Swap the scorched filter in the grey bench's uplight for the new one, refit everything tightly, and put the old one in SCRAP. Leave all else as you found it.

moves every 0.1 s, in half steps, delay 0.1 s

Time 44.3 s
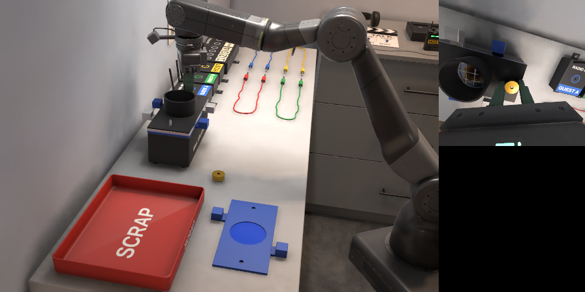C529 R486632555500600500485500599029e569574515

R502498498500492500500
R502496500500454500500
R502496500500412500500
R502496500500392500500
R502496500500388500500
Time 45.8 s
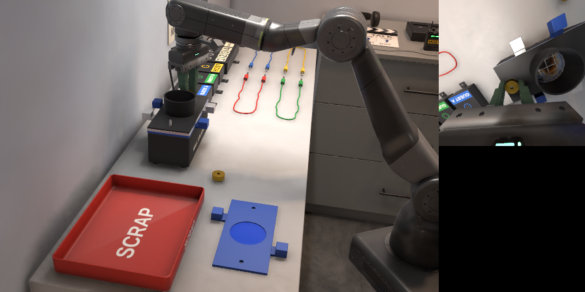C529 R486632555501600500456500410028e569574515

R500494500500390502500
R500494498500390502500
R500494498500388502500
R500494498500388502500
R500494498500388502500
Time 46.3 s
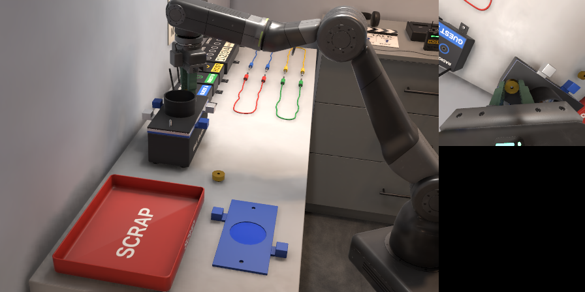C529 R486632555500600500555500417028e569574515

R502494498500388500500
R502494498500390500500
R502494498500390500500
R502494498500388500500
R502494498500388500500
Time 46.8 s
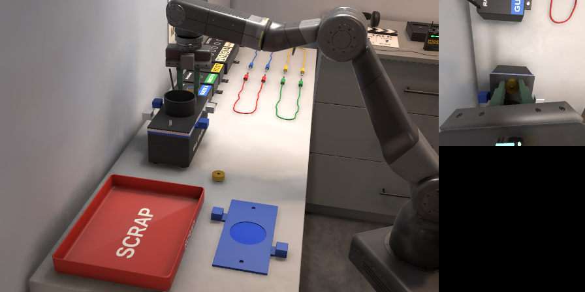C529 R486631555500600500600500506028e569574515

R502494498500390500500
R502494498500396500500
R502494498500434500500
hold
hold
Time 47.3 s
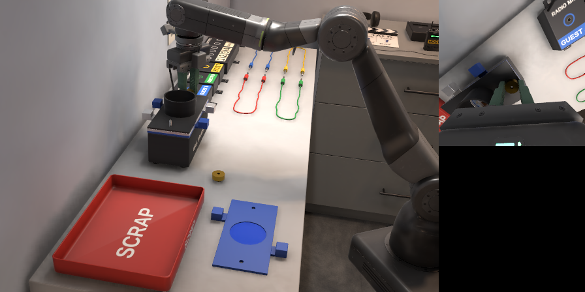C529 R486631555500600500565500576028e570574515

hold
R502494498500500500510
R502494498500500500509
hold
hold
R502500498500524500500
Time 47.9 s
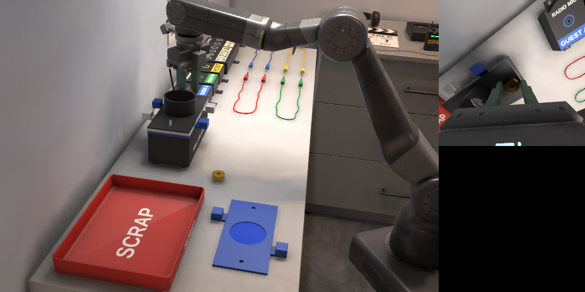C529 R486631555500600500564500576037e569574515

R502500500500570500500
R502500500500600500500
R502500500500610500500
R502500498500612500500
R502500498500612500500
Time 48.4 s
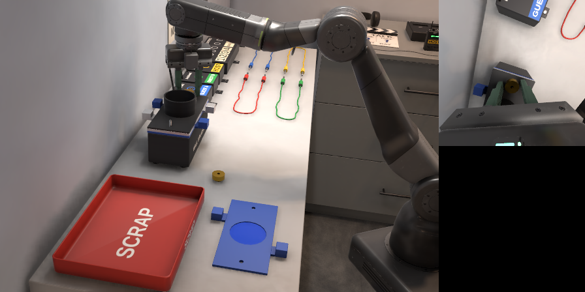C529 R486631555500600500599500511037e569574515

R502498498500610500500
R502498500500610500500
R502500500502612500500
R502500498502612500500
R502498498500610500500
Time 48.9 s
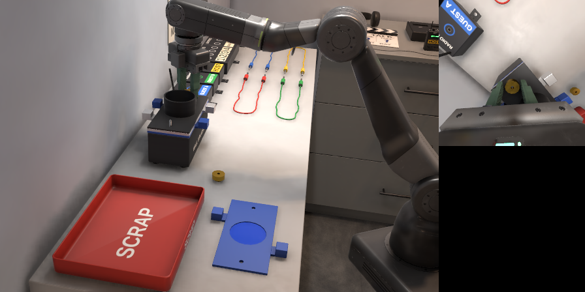C529 R486632555500600500559500420037e569574515

R504496499500610500500
R504498501500612500500
R502498498500612502500
R502498498500610502500
R502498498500610500500
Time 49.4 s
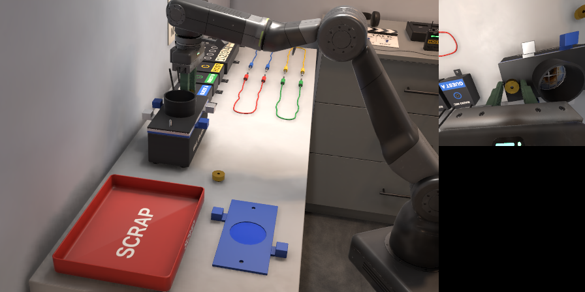C529 R486631555500600500460500408037e569574515

R502498500500612500500
R502498500500612500500
R502498498500610500500
R502498498500610500500
R502498498500612500500
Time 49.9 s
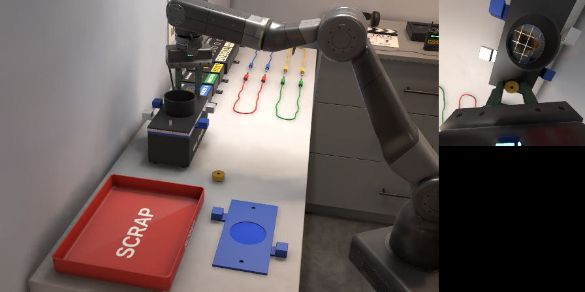C529 R486632555500600500401500488037e569574515

R502498498500612500500
R502498500500610500500
R502498500502610500500
R502498498502586500500
R502498498500542502500
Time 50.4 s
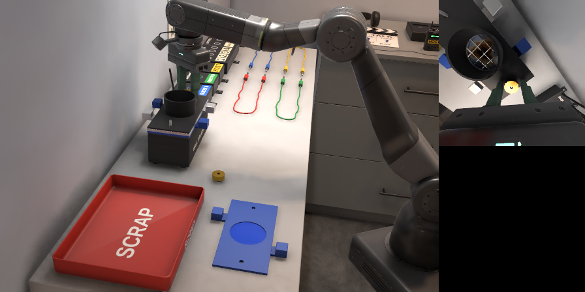C529 R486631555501600500438500578037e569574515

hold
hold
R502498498500500500500
hold
hold
R502498498500500500463
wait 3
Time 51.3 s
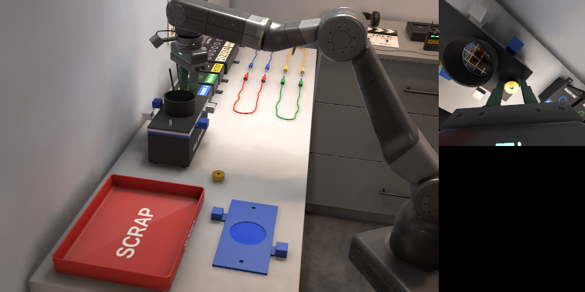C529 R486631555500600500447500585037e569574515

hold
hold
R502498500500474500500
R502498500500430500500
R502496500500400500500
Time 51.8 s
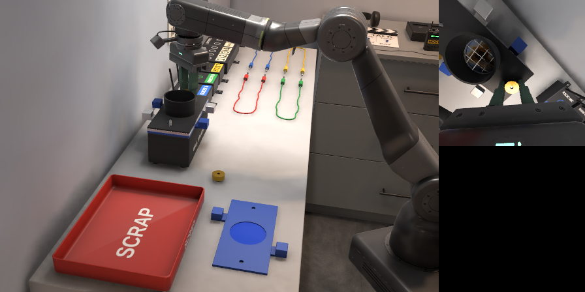C529 R486631555500600500435500576029e569574515

R502496498500390500500
R502496498500390500500
R502496498500390500500
R502494498500388500500
R502494498500388500500
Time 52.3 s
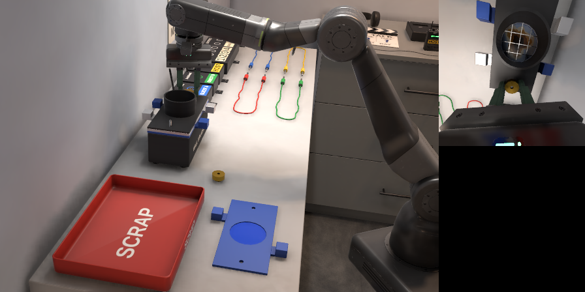C529 R486631555500600500401500484029e569574515

R502494498500388500500
R502494498500388500500
R502494498500390500500
R502494498500390500500
R503494497500388500500
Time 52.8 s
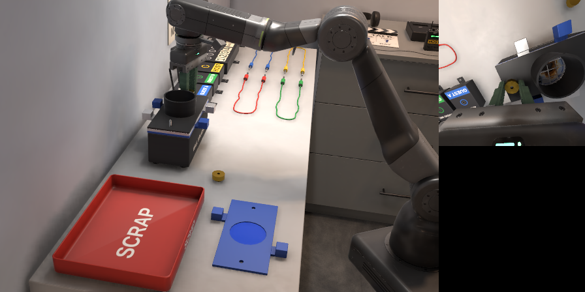C529 R486631555500600500465500406029e570574515

R503494497500388500500
R503494497500388500500
R503494497500388500500
R503494497500388500500
R503494497500390500500
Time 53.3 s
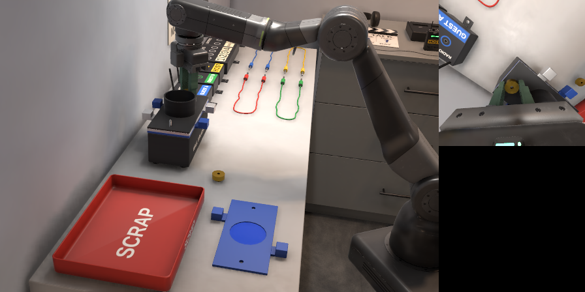C529 R486631555500600500564500423029e570574515

R504494499500390500500
R504494499500388500500
R504494499500388500500
R504494499500388500500
R504494499500390500500
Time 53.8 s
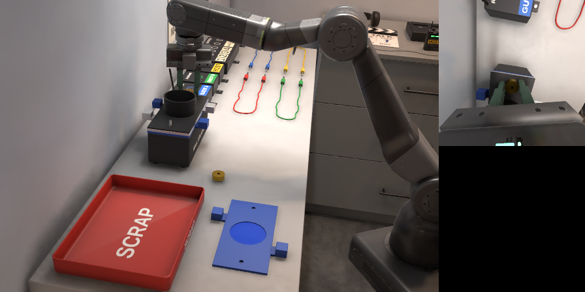C529 R486631555500600500599500516029e570574515

R504494499500390500500
R504494499500414500500
R504494499500458500500
hold
hold
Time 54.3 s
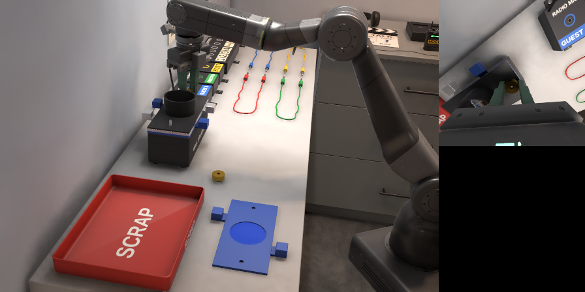C529 R486631555500600500565500576029e570574515

R504494499500500500510
R504494499500500500508
hold
hold
R500500498500508498500
R500500498500546498500
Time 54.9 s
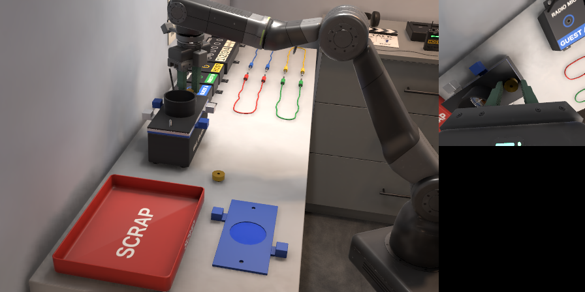C529 R486630555500600500564500577039e570574515

R502500500500588500500
R502500500500608502500
R502500500500612500500
R502498498500612500500
R502500498502610500500
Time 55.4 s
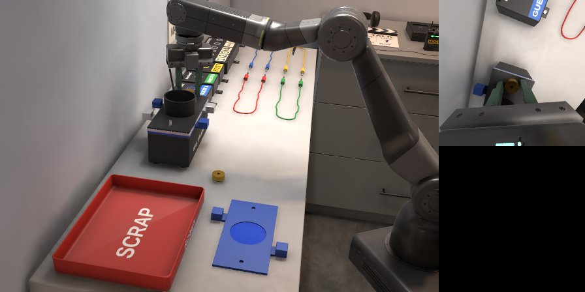C529 R486631555500600500599500511037e569574515

R502498498502610500500
R502498498500612500500
R502498500500612500500
R502500500500610500500
R502500498500610500500
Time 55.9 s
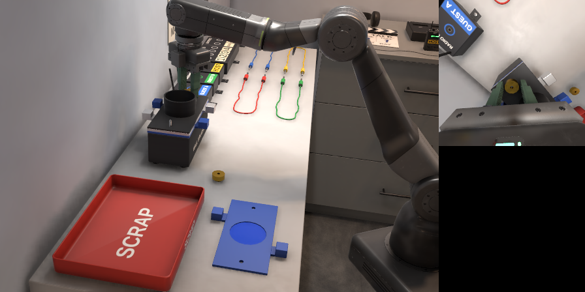C529 R486631555500600500560500420037e569574515

R502498498500612500500
R502498498500612500500
R502498498500612500500
R502498500500610502500
R502498500500610502500
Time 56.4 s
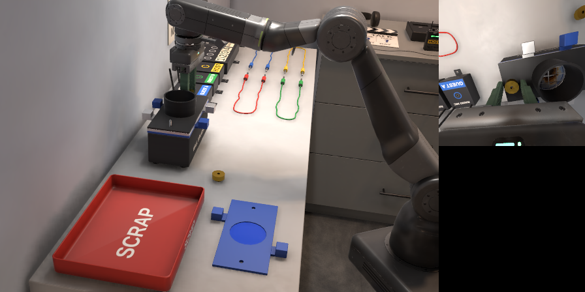C529 R486631555501600500460500408037e569574515

R502498498500612500500
R502498498500612500500
R502498498500610500500
R504496499500610500500
R502498498500612500500
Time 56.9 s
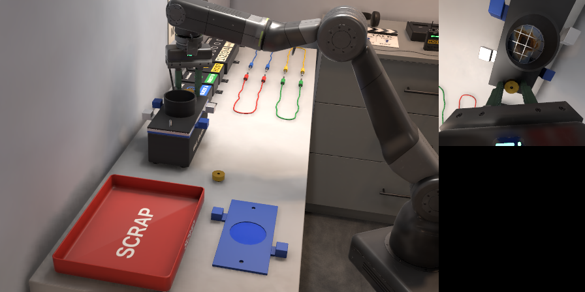C529 R486631555500600500401500488037e569574515

R502498500500612500500
R502498500500610500500
R502498500502604500500
R502498498502566500500
hold
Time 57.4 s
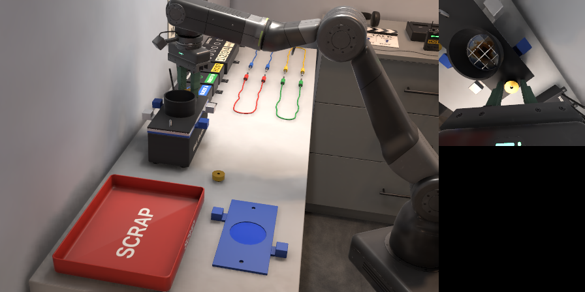C529 R486631556500600500438500579037e569574515

hold
hold
R502498498500500500463
hold
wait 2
R502498500
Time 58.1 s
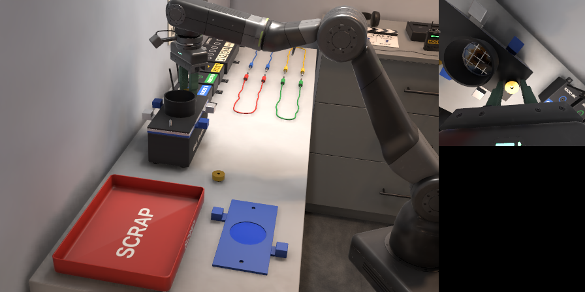C529 R486631555500600500447500584030e569574515

hold
R502498500500474500500
R502498498500430500500
R502496498500400500500
R502496498500390500500
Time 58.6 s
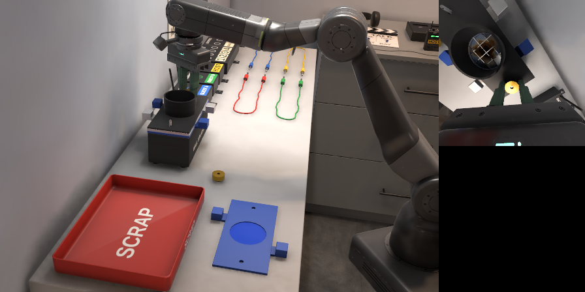C529 R486631555500600500421500562028e569574515

R502496500498390500500
R502496500498390500500
R502494500500388500500
R502494500500388500500
R502494498500388500500
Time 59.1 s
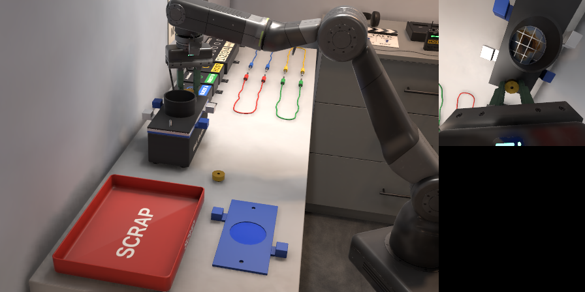C529 R486631555500600500407500463028e569574515

R502494498500390500500
R502494498500390500500
R502494500500388500500
R502494500500388500500
R502494500500388500500
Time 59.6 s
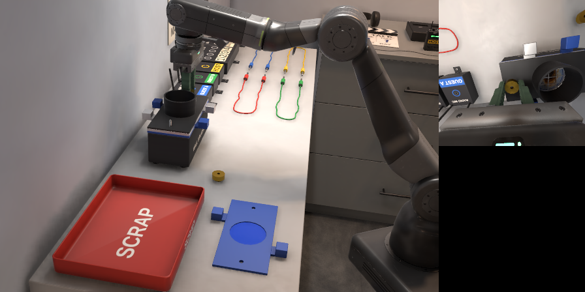C529 R486631555500600500485500401028e570574515

R502494498500388500500
R502494498500390500500
R502494498500390500500
R502494498500388500500
R502494498500388500500
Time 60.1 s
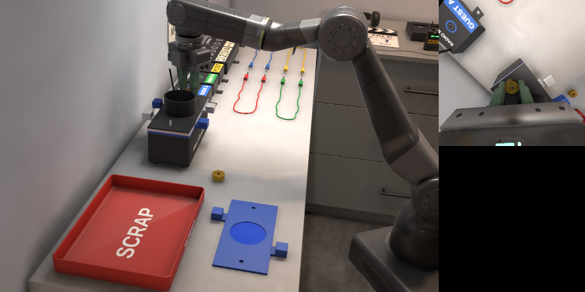C529 R486631555500600500578500437028e570574515

R502494498500388500500
R502494498500390500500
R502494498500390500500
R502494498500388500500
R502494498500388500500
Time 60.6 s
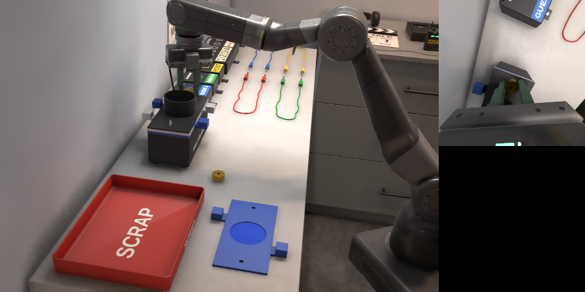C529 R486631555500600500593500536028e570574515

R502494498500414500500
R502494498500458500500
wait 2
R502494500500500500510
R502494500500500500509
hold
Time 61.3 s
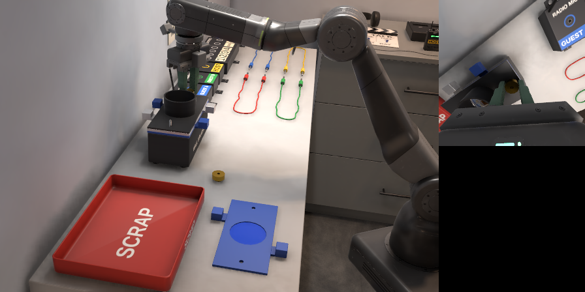C529 R486631555500600500564500577028e569574515

hold
hold
hold
R502500498500508500500
R502500498500546500500
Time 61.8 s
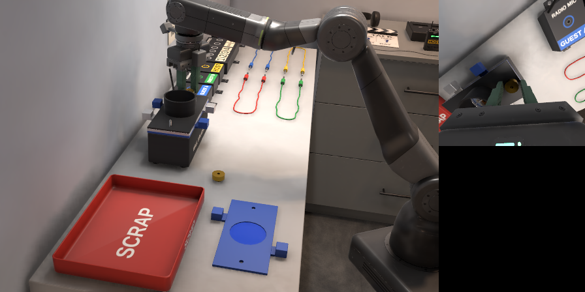C529 R486630556500600500565500576037e569574515

R502500498500588500500
R502500498500608500500
R502500498500610500500
R502498498500610500500
R502498498500612500500
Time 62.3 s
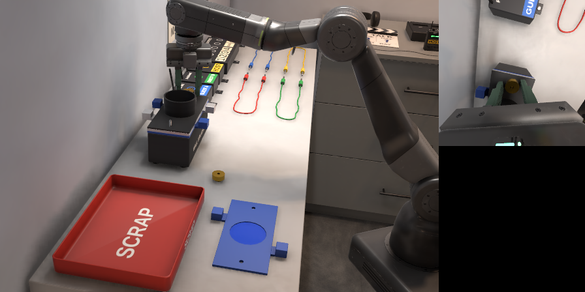C529 R486631555500600500600500501037e569574515

R504500499500612500500
R504500499500612500500
R502498500500610500500
R502498500500610500500
R502498498500612500500
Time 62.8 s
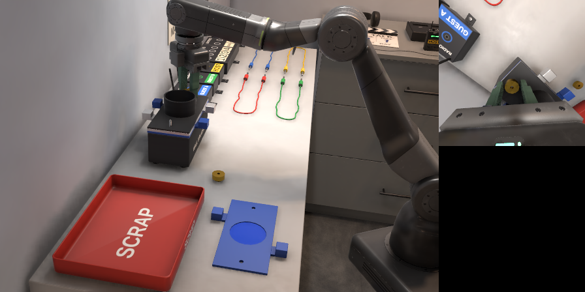C529 R486631555500600500551500414037e569574515

R502498498500612500500
R502498498500610500500
R502498500500610500500
R502498498500612500500
R502498498500612500500
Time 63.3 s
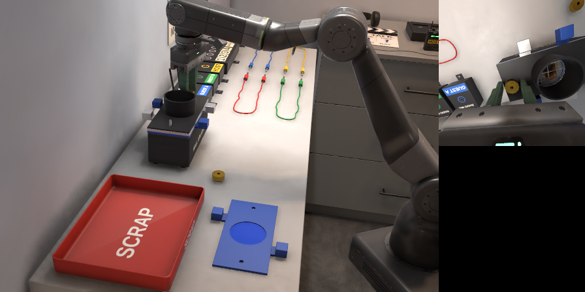C529 R486631555500600500451500413037e569574515

R502498498500610500500
R502498500500610500500
R502498500500612500500
R502498498500612500500
R502498498500610500500
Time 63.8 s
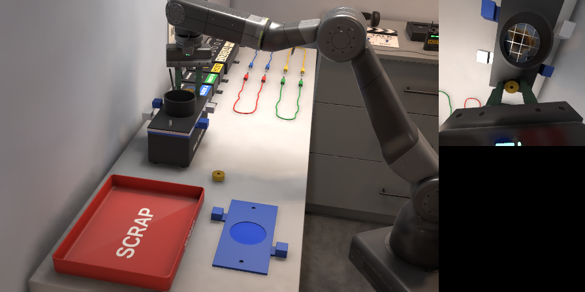C529 R486631555500600500400500499037e569575515

R502498498502610500500
R502498500502612500500
R502498498500604502500
R504498501500564502500
R504498499500524500500
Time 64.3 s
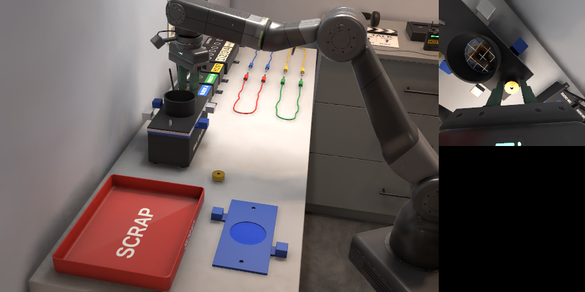C529 R486631555500600500443500582037e569574515

R502498498
hold
R502498500500498500463
hold
R502498498
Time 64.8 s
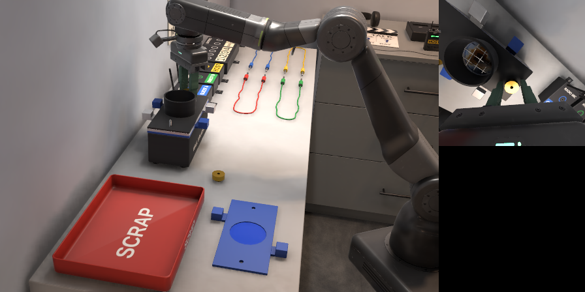C529 R486631555500600500446500584037e569574515

hold
hold
hold
R502498498500492500500
R502498500500454502500
R502496500500412502500
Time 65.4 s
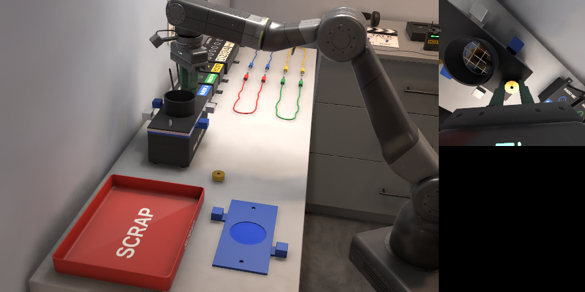C529 R486631555501600500444500583029e569574515

R502496500500394500500
R502496498500390500500
R502496498500388502500
R502494498500388500500
R502494498500390500500
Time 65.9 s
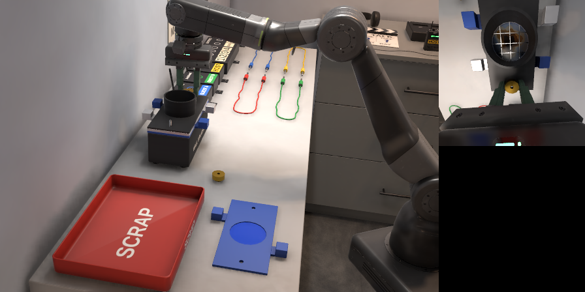C529 R486631555500600500400500504029e569574515

R502494498500390502500
R502494498500388500500
R502494498500388500500
R502494498500388500500
R502494498500388500500
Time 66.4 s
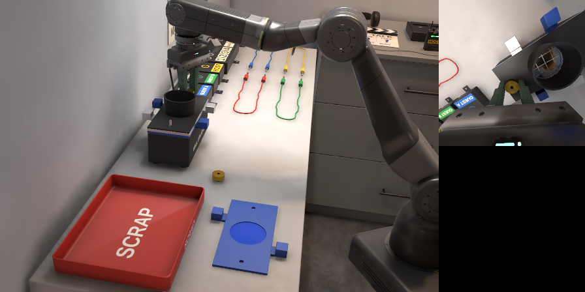C529 R486631555500600500446500416029e569574515

R502494498500390500500
R502494498500390500500
R502494498498388500500
R502494498500388500500
R502494498500388500500
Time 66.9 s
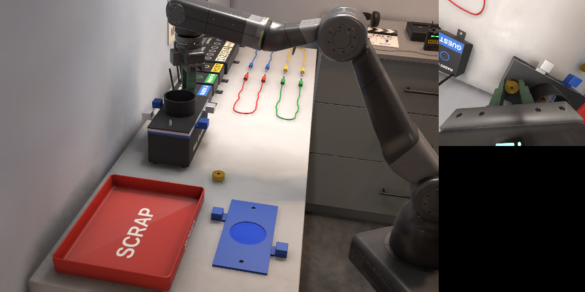C529 R486631555500600500546500411029e569574515

R502494498500388500500
R502494498500390500500
R502494498500390500500
R502494498500388500500
R502494498500388500500
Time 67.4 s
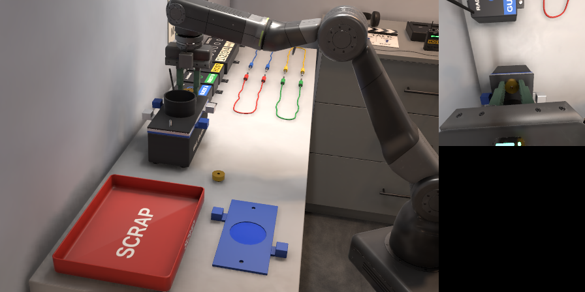C529 R486631555500600500600500495029e570574515

R502494498500390500500
R502494498500396500500
R502494498500434500500
hold
hold
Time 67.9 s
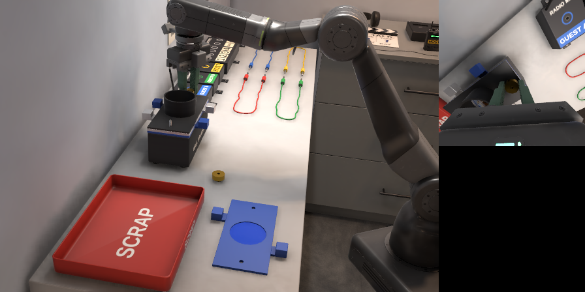C529 R486631555500600500566500575029e570574515

R502494498500500500500
R502494498500500500510
R502494498500500500508
hold
hold
R502500500500508500500
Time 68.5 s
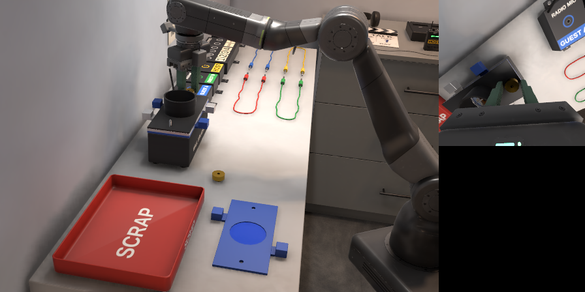C529 R486630555500600500564500576039e570574515

R502500500500546500500
R502500498500588500500
R502500498500608500500
R502500500500610500500
R502500500500610500500
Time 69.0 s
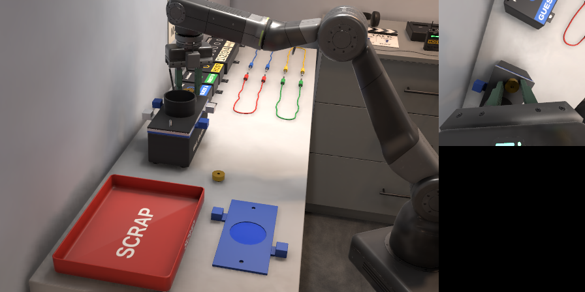C529 R486631555500600500598500522037e569574515

R502498498500612500500
R502498498500612500500
R502498498500610500500
R502500500500610500500
R502500500500612500500
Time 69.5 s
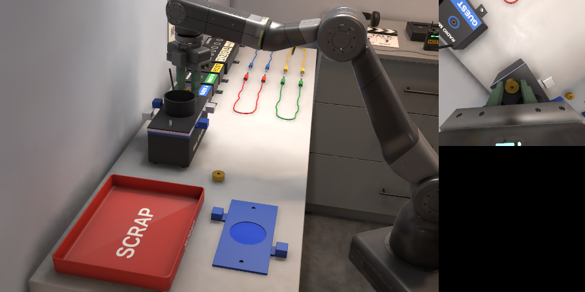C529 R486631555500600500568500427037e569574515

R504498499500612500500
R504498499500610500500
R502498498500610500500
R502498500500612500500
R502498498500612500500
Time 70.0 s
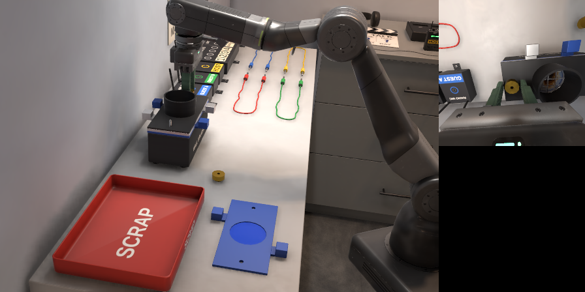C529 R486631555500600500471500404037e569574515

R502498498500612500500
R502498498502610500500
R502498500502610500500
R502498498500612500500
R502498498500612502500
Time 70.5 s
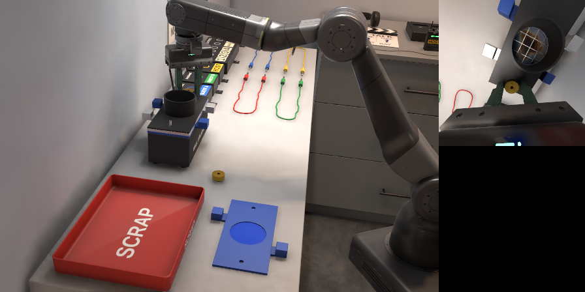C529 R486631555500600500403500478037e569574515

R502498500500610502500
R502496500500610500500
R502498498500612500500
R502498498500604500500
R502498498500564500500
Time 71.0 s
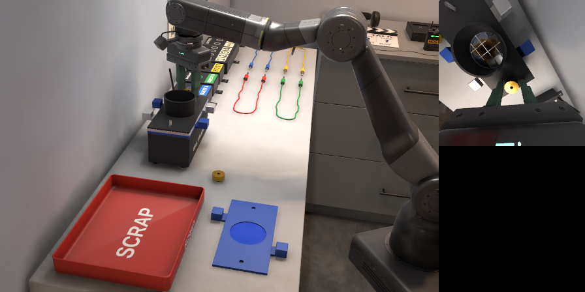C529 R486631555500600500431500573037e569574515

R502498500500522500500
hold
hold
R502498498500500500463
hold
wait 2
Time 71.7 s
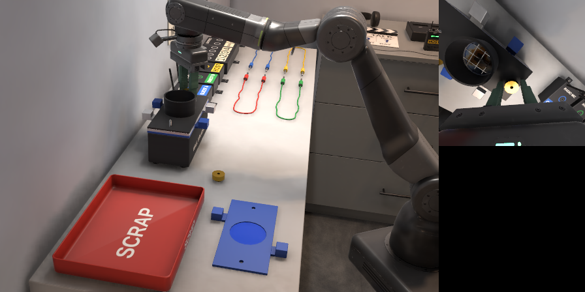C529 R486631555500600500446500584037e569575515

hold
hold
R502498500500492500500
R502498498500454500500
R502498498500412502500
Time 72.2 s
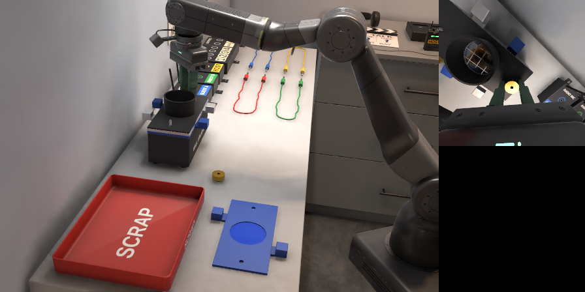C529 R486631555501600500441501581029e569575515

R502498498500392502500
R502496498500390500500
R502496498500390500500
R502496498500388500500
R502494498500388500500
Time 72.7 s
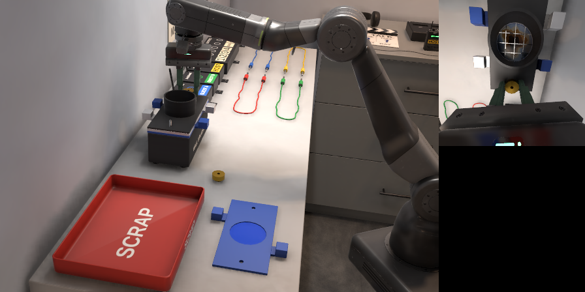C529 R486631555500600500400500494029e569574515

R502494498500388500500
R503494497500390500500
R503494497500390500500
R503494497500388500500
R503494497500388500500
